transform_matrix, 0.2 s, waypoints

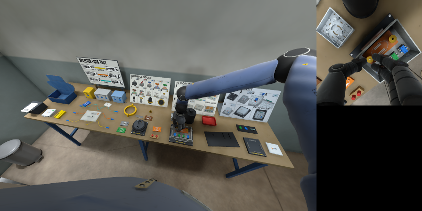R 626 24 72, 0 -1 -100, -65 -76 1, 11, tips 0 -18 176, 15 16 178, -15 16 178. Base. Camera 133 22 849, 64 22 -74, 32 -95 0
matrix: 0.761 -0.649 -0.001 0.626 -0.649 -0.761 -0.010 0.024 0.006 0.008 -1.000 0.072; gripper: 0.011; thumb: 0.000 -0.018 0.176; index: 0.015 0.016 0.178; middle: -0.015 0.016 0.178
base: 0.000 0.000 0.000

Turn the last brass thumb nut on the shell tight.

matrix: 0.759 -0.651 -0.001 0.627 -0.651 -0.759 -0.008 0.024 0.005 0.007 -1.000 0.059; thumb: 0.000 -0.017 0.176; middle: -0.015 0.015 0.178
